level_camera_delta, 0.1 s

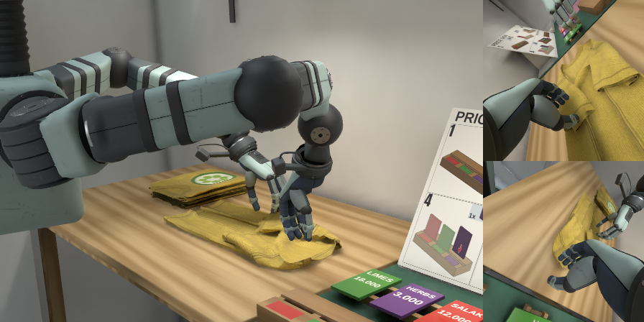R 79 381 1045, 11 97 -21, -42 24 87, 34, tips 13 16 104, 18 63 105, 3 63 105, -10 63 102. L 29 409 1299, 6 100 -4, -80 7 59, 32, tips 13 -17 104, 18 -62 106, 3 -62 106, -11 -63 102. Base. Camera 465, -1 23 97, 100 5 0

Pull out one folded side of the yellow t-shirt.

R500500500500500500501t500500500i500501500m500500500r500500500 L499509500500500500502t500501500i500499500m500499500r500499500 B500500500
